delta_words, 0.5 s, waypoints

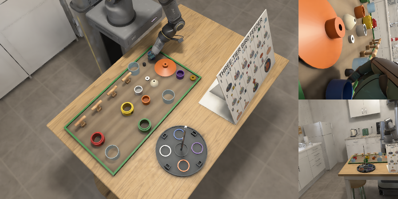R -52 968 779, -43 87 26, -52 0 -85, 21, tips 13 15 104, 13 62 105, 5 37 60. Base. Camera 1001, -6 88 47, 100 7 0

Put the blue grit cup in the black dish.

R right 5 up 44 near 82 ccw 11 close 15t500508499i501492499m500500496 B500500500
